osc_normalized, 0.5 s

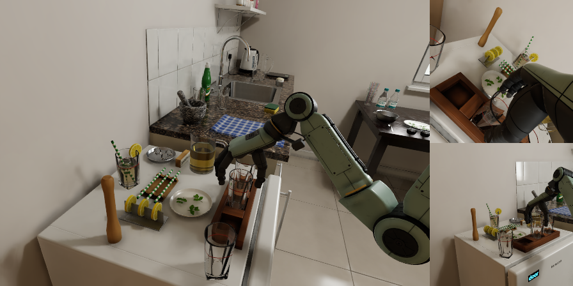R 472 -141 111, 0 0 -100, 98 19 0, 84, tips 19 4 148, 27 108 150, 5 107 150, -16 108 146. Camera 407 459 527, 22 -87 -45, -95 -29 9

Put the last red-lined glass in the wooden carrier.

[-0.002, 0.100, 0.276, 0.000, 0.000, 0.000, -0.47, 0.000, 0.000, 0.000, 0.000, 0.000, 0.000, 0.000, 0.000, 0.000, 0.000, 0.000, 0.000]
